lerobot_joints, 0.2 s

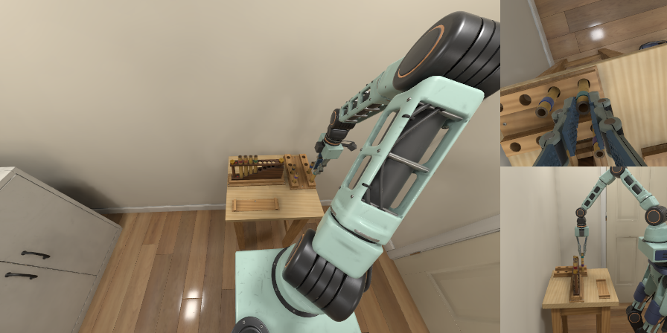R joints 40 38 17 107 -17 38 -101, 459 -218 135, 1 -1 -100, -100 2 -1, 16. Torso joints 411. Base. Camera -4 130 761, 62 -4 -78, -6 -100 0
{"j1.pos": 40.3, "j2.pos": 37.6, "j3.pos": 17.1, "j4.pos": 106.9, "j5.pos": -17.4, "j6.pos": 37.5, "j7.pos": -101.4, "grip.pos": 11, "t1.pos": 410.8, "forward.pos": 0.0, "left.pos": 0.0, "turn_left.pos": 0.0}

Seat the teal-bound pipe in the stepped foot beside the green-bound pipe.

{"j1.pos": 41.3, "j2.pos": 33.7, "j3.pos": 18.7, "j4.pos": 106.5, "j5.pos": -15.8, "j6.pos": 41.8, "j7.pos": -102.5, "grip.pos": 6, "t1.pos": 410.8, "forward.pos": 0.0, "left.pos": 0.1, "turn_left.pos": 0.0}
